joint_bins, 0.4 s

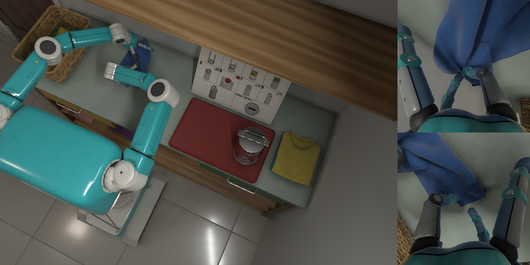R joints 101 22 -93 90 73 -66 -95, 504 26 68, 42 7 -91, -89 -15 -42, 29, tips 0 -21 123, 95 0 109, 0 21 123, -95 0 109. L joints 96 21 -99 48 -90 57 -129, 686 91 68, 44 0 -90, -90 0 -44, 0, tips 0 6 122, 96 0 108, 0 -8 122, -96 0 109. Torso joints 378. Base. Camera -44 -583 1330, 31 14 -94, 40 -92 0

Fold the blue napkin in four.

125 107 124 97 130 135 119 58 128 128 128 128 128 128 128 128 128 128 128 128 128 128 128 128 128 128 128 0 128 128 128 128 128 128 128 128 128 128 128 128 128 128 128 128
